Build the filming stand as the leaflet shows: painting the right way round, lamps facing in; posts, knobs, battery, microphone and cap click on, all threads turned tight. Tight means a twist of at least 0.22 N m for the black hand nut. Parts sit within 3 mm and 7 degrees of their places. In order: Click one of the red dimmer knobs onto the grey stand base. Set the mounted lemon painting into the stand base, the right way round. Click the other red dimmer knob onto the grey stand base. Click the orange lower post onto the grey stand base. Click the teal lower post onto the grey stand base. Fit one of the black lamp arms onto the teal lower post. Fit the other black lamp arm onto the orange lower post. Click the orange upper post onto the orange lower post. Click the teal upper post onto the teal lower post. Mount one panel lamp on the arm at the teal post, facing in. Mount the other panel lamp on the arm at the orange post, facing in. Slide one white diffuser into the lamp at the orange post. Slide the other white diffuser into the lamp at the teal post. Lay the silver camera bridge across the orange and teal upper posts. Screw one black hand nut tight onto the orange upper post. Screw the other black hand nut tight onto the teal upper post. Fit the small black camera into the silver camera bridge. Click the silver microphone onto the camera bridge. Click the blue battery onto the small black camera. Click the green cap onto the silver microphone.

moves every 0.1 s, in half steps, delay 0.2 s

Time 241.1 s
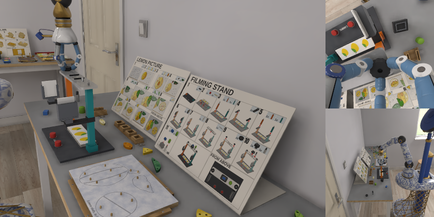C520 R408554515500600500554500584026t500479646i519510647m482512646e337453513

R500500500500610500500
R500500500500610500500
R500500500502610500500
R500500500502610500500
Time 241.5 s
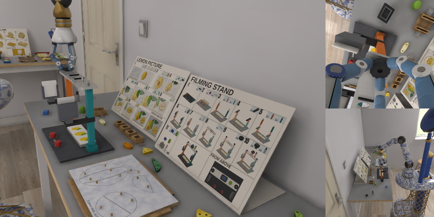C520 R408554515500600500598500519026t500479646i519510647m482511646e337453515

R500500500500610500500i472486482
R500500500500596500500
R500500500500574500500
R500500498500562500500
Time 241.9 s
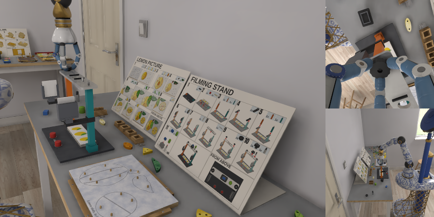C520 R408554516500600500582500443026t500479646i519510647m482511646e337454517

R502500500500558500500
R500500500500556500500
R500500498500556500500i472488483m524482484
R500500498500558500500
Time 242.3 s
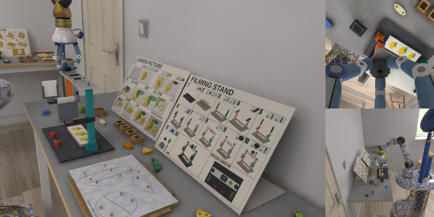C520 R408554516500600500548500412026t500479646i519509647m482512646e337454519

R502500500500558498500
R502500500500558498500i470490482m521481484
R502500498500558500500
R502500498500548500500i468493482m520478484
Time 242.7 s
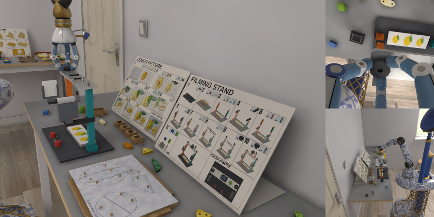C520 R408554516500600500508500400026t500479646i521507647m484513646e336454520

R500500500500500500500
Ri467495482m518476484
hold
hold
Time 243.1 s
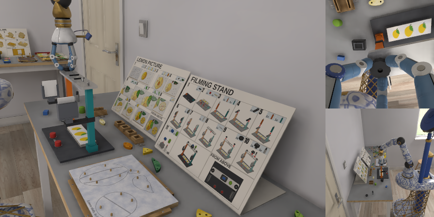C520 R408554516500600500492500400026t500479646i520508646m484513646e336454521

hold
Rt501520490i470492483m520478485
Rt500510496i485495494m511490494
R500500500500500500500t500499500i499500500m500500501
Ri501501500m499500500
Rt500499500m498500500
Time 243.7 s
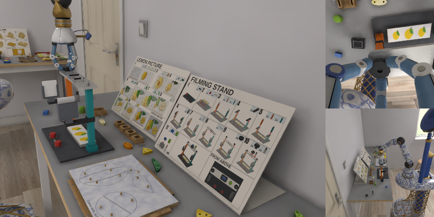C520 R408554516500600500494500400028t500478647i521508647m483514646e336454521

R500500500t500498499i501502499m498500499
R500494500t500497500i502502500m497501500
R500472502t500490500i507507500m491503500
R499452512500494500500t500492500m491502500
R497458551500468500500i504505500m493501500
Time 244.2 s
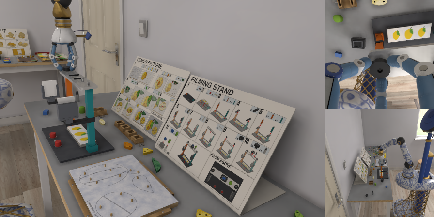C520 R408553516500600500493500400034t500475646i523510646m480515646e335454520

R496482589500440500500
R495514605500424500500i500501500
R495536599500418500500
R494546591500416500500
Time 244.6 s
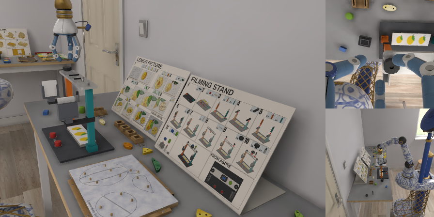C520 R407547528501600500523500403049t500467646i528516647m472516646e333453521

R495546585500416500500
R495546581500414500500
R494544577500414500500
R494542573502416502500
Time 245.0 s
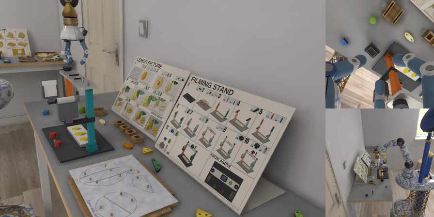C520 R406556547500600499575499434049t500467646i528516647m472516646e338457529

R496540573502416502500
R496540573502416500500
R496540573502416498500
R496540571502416500500
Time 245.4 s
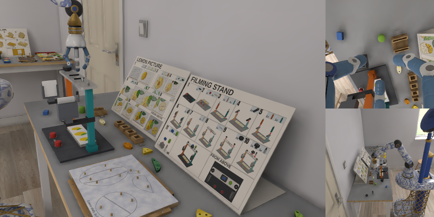C520 R404565563499600499600500491049t500467646i528516647m472516646e343461535

R496540573500416500500
R496540573500416500500
R494542575502416500500
R494544577502414500500
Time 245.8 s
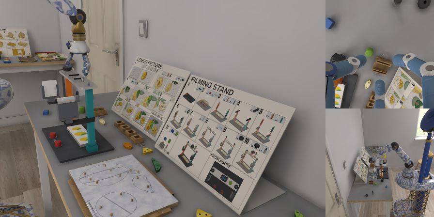C520 R403574579500600499586501552049t500467646i528516647m472516646e349468541

R495544579502416500500e524546540
R493548585502414500500e525552544
R492554591502414500500
R494562593502420500500
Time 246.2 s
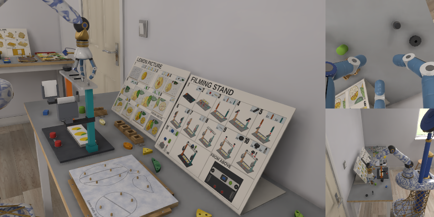C520 R402583596500600500539501592049t500467646i528516647m472516646e355478550

R494570589502428500500
R495568563502454498500
R498556532502480498500
R499532512
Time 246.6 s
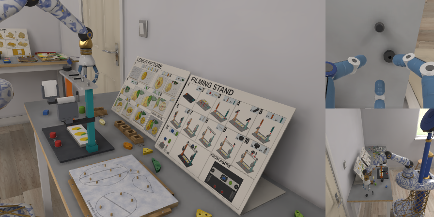C520 R400596615499600499484501599049t500467646i528516647m472516646e361494559

hold
R502500498
hold
hold
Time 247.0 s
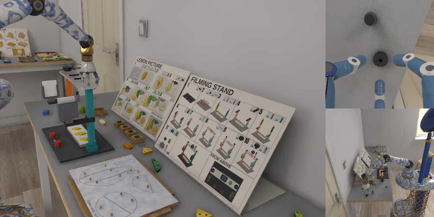C520 R400602617500600500480500598049t500467646i528516647m472516646e361497561

hold
R503522506
R503544510500502500500
R503556510
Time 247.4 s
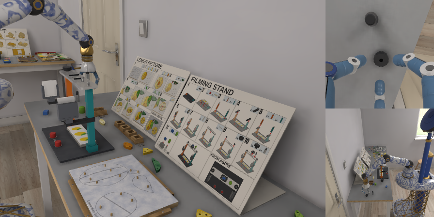C520 R401602617500600500480500598049t500467646i528516647m472516646e362499561

R503550506
R502530502
R500510500
hold
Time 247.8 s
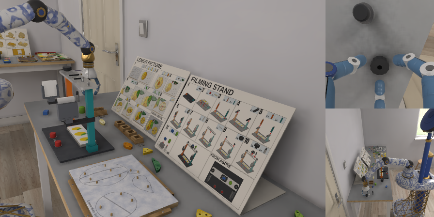C520 R401613619500600500481500598049t500467646i528516647m472516646e363506564

hold
Rt500502500i497499500m502499500
Rt500508500i492496500m507496500
Rt500511500i490495500m510494500
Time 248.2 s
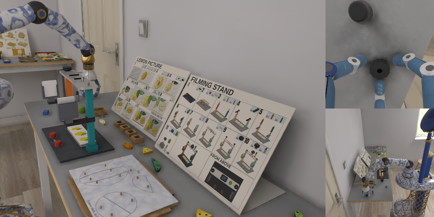C520 R401614619500600500481500598048t500468646i528516647m472516646e363506564

Rt500502500i497498499m503498499
Rt500505498i492495497m508495497
Rt500503500i497498500m503498500
Rt500504499i496498499m504498499
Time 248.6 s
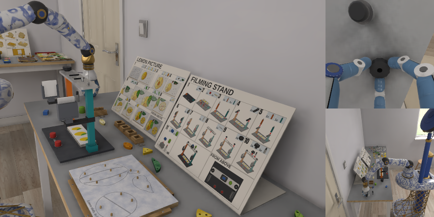C520 R401614619500600500481500598032t500475646i520512646m479512646e363506564

Rt500507498i491495497m508496497
R502496498t500510496i486492493m513493494
R505480487
R509458473500498500500
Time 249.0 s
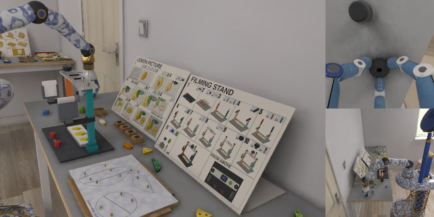C520 R401614619500600500481500598028t500477646i519511646m481511646e363506564

R516436446500496500500i488493494
R523426419500494500500
R531426400
R534428392498496500500
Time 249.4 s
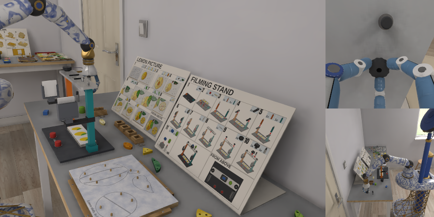C520 R405602608500600501478499598028t500477646i518510646m481511646e364493556

R534432390498494502500
R534434386498494502500
R536438383498494500500
R537438381498494500500
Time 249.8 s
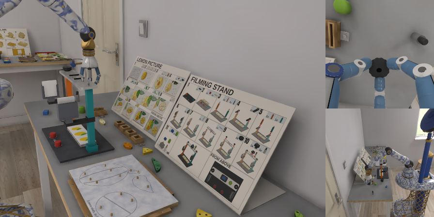C520 R412588585500600501474499597028t500477646i518510646m481511646e364479539

R536440383498494502500
R536442383498494502500
R538440383
R536440383500496500500
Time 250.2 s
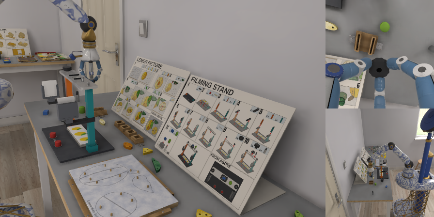C520 R420575561500600500470500595028t500477646i518510646m481511646e362469524

R535440381500494500500
R535442381498494500500
R535444381498494500500
R534446384500494500500
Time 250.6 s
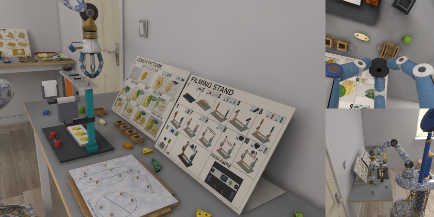C520 R428563536500600500466500594028t500477646i518510646m481511646e359465511

R531450380500494502500
R529454378498494500500
R525460375498492500500
R520466373500492500500
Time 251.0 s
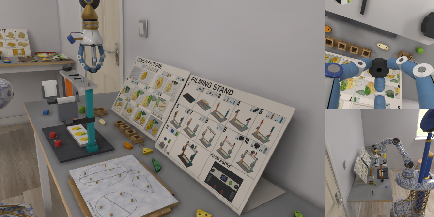C520 R435552511500600500462500593028t500477646i518510646m481511646e359464502

R518472369500492500500
R516480369498490498500
R514490374498490498500
R513498382498492500500
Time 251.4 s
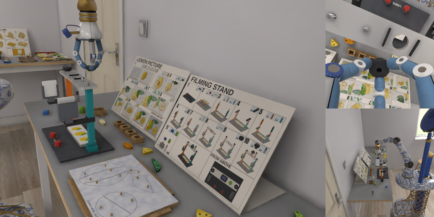C520 R439545484500600501456500590028t500477646i518510646m481511646e361466491

R510508410498494500500
R506516445500496498500
R503512475
hold
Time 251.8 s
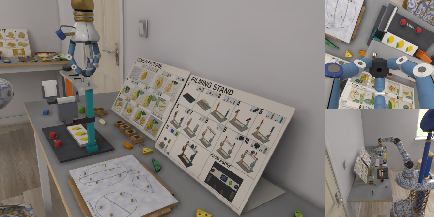C520 R442547464500600501452500588028t500477646i518510646m481511646e364471483

R500498500498500500500
R500498502
hold
hold
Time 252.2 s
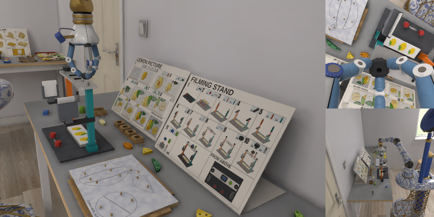C520 R442547463500600500452500588028t500477646i518510646m481511646e365472483

hold
R500502502
R500506502
R502508502498500498500
R502508502
R502508502
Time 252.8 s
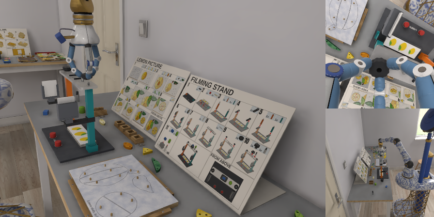C520 R442548464500600500452500588028t500477646i518510646m481511646e365472483

R500508502
R500506500
R500504500
R500506500
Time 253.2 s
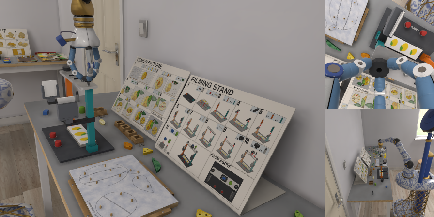C520 R442550464501600499452501588028t500477646i518510646m481511646e365472483

R500508500
R500508500i487494494m512493494
hold
R500502500
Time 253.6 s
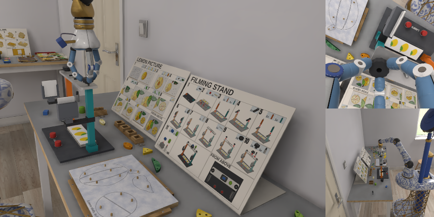C520 R443551464501600499452501588028t500477646i518510646m481511646e365472483

hold
hold
R500500500500548500500
R500500502500596500500
R500500500500616500500
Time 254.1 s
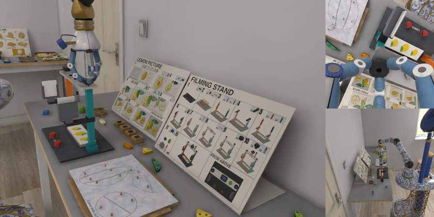C520 R443552464501600499455501589028t500477646i518511646m481511646e366472484

R500500500500616500500
R500500500502616498500
R500500500502616498500
R500500500502618498500
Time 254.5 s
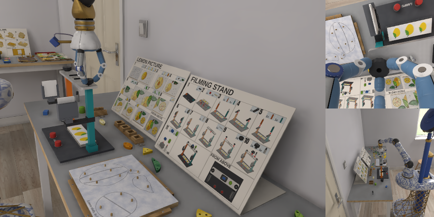C520 R443552464501600498536501593028t500477646i518511646m481511646e367472488

R500500500500618498500
R500500500500616498500
R500500500502616498500e513508527
R500500500502618498500
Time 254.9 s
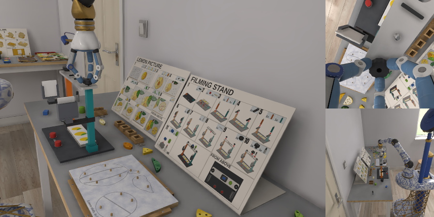C520 R443552464501600498594499533028t500477646i518511646m481511646e368473493

R500500500502616498500
R500500498502618498500
R500500498502616498500
R500500500500616498500
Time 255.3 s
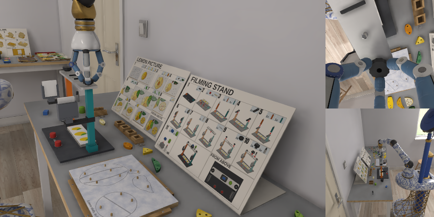C520 R443552464501600499587499450028t500477646i518511646m481511646e371474498

R500500500500616498500
R498498500502618498500
R498498500502618498500
R500500500500616498500
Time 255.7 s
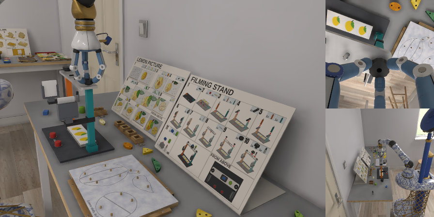C520 R443552464501600499519499402028t500477646i518511646m481511646e372476502

R498498500500616498500
R498498500500616496500
R498500502500616496500
R500498502502618498500
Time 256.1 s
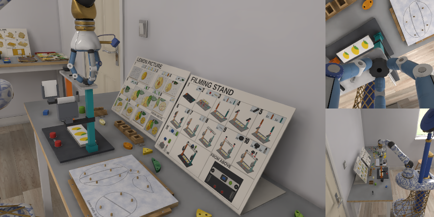C520 R443552464501600499438499422028t500477646i518511646m481511646e374478507

R500498502502618498500
R500498502502616498500
R498498502500608496500e513516525
R500498502500570498500
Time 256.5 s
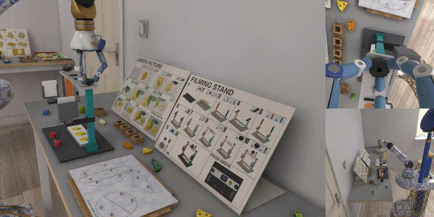C520 R443553464501600499400501496028t500477646i519511646m482511645e376481511

hold
R500498500500504500500
hold
hold
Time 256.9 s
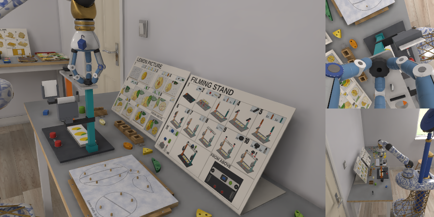C520 R442553464501600499407501537028t500477646i519510646m482511645e378483513

Rt500507497i490496495m508494496
Rt500502499i496498499m503498499
Rt500499500i501500500m499500500
Rt500499500i501501500m499501500
Rt500498500i501501500m498501500
Rt500498500i501501500m498501500
Rt500498500i501501500
Rt500499500
hold
Ri502501500m499501500
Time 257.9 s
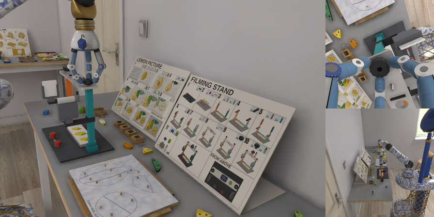C520 R443552464501600498407502537035t500473646i522512647m479513646e378483513

R498500500500492500500t500499500m498501500
R500500498502454502500i502501500
R502500498502414504500i501501500m498501501
R502500498500392504500
R500500500500388502500
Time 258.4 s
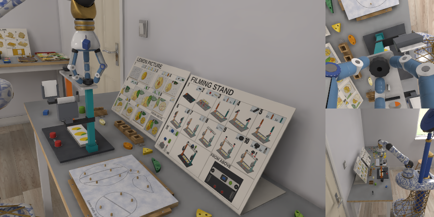C520 R443552464500600500400500506038t500473646i524513647m477514646e377482511

R500500500500386502500
R498500500500386502500
R500500500500388500500
R500498500500388500500
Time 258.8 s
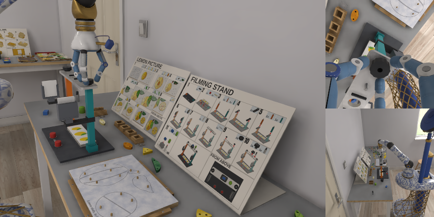C520 R443553464499600500429499430039t500472646i524514647m476514647e375479506

R498498498500386502500
R500500498500388502500
R500500500500390502500
R500500500500388500500
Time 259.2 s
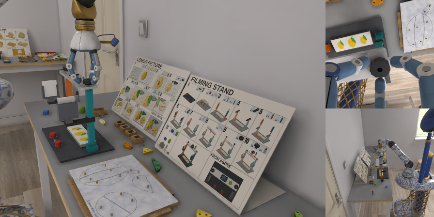C520 R443553464500600499503499400039t500472646i524514647m476514647e373476502

R500500500500388500500
R500500500500388502500e494496485
R500500500500386502500
R498500500500388502500
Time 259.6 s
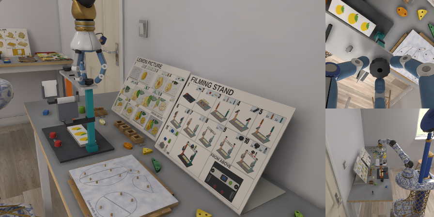C520 R443552464500600499576499435039t500472646i524514647m476514647e371475498

R498500500502388502500
R500500500502388502500
R502500500500388500500
R500498500500388500500
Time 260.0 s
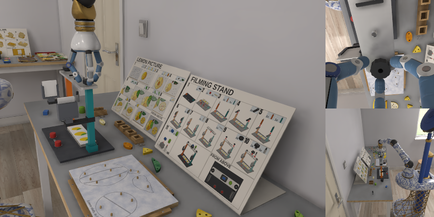C520 R443553464499600500599501512039t500472646i524514647m476514647e370474493

R498498500500388500500
R500500500500386500500
R500500500500386500500
R500500500500388500500
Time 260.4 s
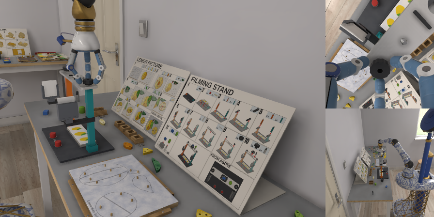C520 R443552464500600499558501581039t500472646i524514647m476514647e368473489

R500500500500388500500
R500500500500388502500
R500500500500388500500
R500500498500396500500
